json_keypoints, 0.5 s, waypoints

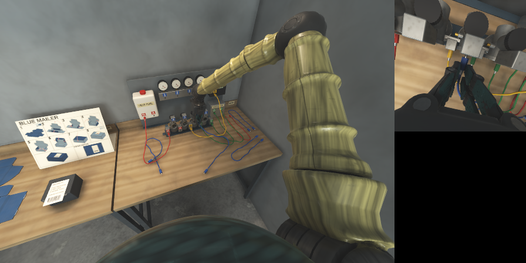R 843 -244 149, 12 1 -99, 4 -100 0, 12. Base. Head -17 44. Camera 128 -24 759, 69 -21 -69, -29 -96 0
{"arm": {"points": [828.7, -245.1, 268.0, 842.8, -228.2, 148.9, 844.0, -260.7, 148.9]}, "base": [0.0, 0.0, 0.000], "head": [-0.295, 0.767]}

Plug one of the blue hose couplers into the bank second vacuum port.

{"arm": {"points": [841.4, -244.6, 272.2, 856.8, -234.3, 153.3, 857.4, -254.3, 153.3]}, "base": [0.1, 0.0, 0.000], "head": [-0.294, 0.767]}
